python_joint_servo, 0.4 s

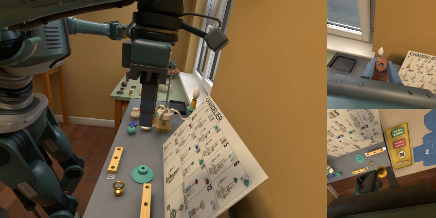R joints 107 85 -87 103 -84 109 -143, 368 -464 345, -1 0 -100, -32 -95 0, 29. L joints 87 28 -84 109 36 -74 -108, 568 24 337, 80 -20 -56, -25 -97 -1, 33. Torso joints 466. Base. Camera 307 -727 483, 29 86 -42, 96 -26 12
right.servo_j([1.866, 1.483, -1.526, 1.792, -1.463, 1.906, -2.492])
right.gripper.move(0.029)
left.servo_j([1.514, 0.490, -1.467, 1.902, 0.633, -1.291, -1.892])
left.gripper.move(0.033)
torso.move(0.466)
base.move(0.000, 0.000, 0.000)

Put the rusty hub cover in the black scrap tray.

right.servo_j([1.866, 1.482, -1.526, 1.792, -1.463, 1.907, -2.491])
right.gripper.move(0.000)
left.servo_j([1.593, 0.547, -1.402, 1.845, 0.768, -1.279, -2.009])
left.gripper.move(0.000)
